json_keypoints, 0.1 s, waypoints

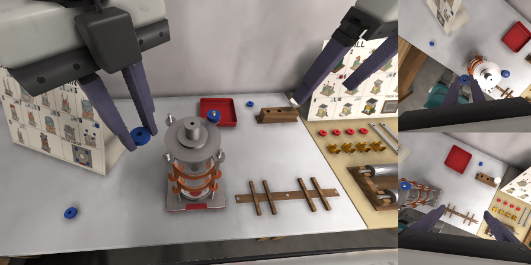R 403 -279 318, 13 4 -99, 26 -96 0, 120. L 308 73 327, 0 0 -100, 68 -73 0, 28. Base. Head -4 51. Camera 146 -5 522, 63 -4 -78, -7 -100 0
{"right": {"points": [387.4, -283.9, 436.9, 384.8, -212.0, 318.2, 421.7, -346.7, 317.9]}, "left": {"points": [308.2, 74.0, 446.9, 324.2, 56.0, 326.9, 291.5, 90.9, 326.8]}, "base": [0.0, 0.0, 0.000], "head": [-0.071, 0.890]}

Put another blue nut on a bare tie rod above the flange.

{"right": {"points": [387.9, -284.3, 436.8, 384.5, -212.6, 318.0, 422.6, -347.0, 317.9]}, "left": {"points": [307.8, 68.7, 449.4, 319.3, 55.4, 329.4, 295.4, 80.9, 329.4]}, "base": [0.0, -0.1, 0.000], "head": [-0.062, 0.887]}
